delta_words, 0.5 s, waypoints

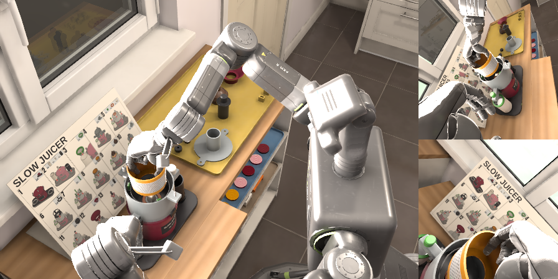R -157 906 718, 0 100 1, -97 0 26, 24, tips 15 18 124, 19 71 125, 7 43 74, -10 40 66, -22 39 60. L -146 804 428, 0 100 1, 7 1 -100, 32, tips 15 -23 124, 24 -70 125, 6 -70 125, -10 -40 66, -22 -39 59. Base. Camera 1957, 0 74 68, 100 0 0

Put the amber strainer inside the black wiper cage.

R right 1 down 9 away 2 tipaway 1 tipleft 1 open 23t498484499i500514500r500500500l501500500 L right 0 tipaway 0 open 1t500500500i500500500r500500500l501500499 B500500500
